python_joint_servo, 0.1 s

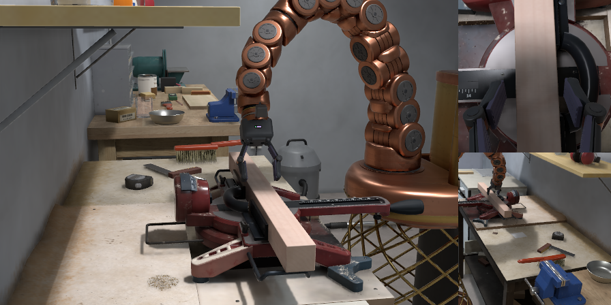R joints -19 8 8 27 29 14 80, 495 274 166, 0 57 -82, 100 0 1, 64. Torso joints 551. Camera 727 1402 500, -14 -96 -24, -99 14 0
arm.servo_j([-0.326, 0.141, 0.146, 0.474, 0.500, 0.248, 1.391])
arm.gripper.move(0.064)
torso.move(0.551)

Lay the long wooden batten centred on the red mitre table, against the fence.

arm.servo_j([-0.288, 0.114, 0.125, 0.475, 0.501, 0.277, 1.421])
arm.gripper.move(0.080)
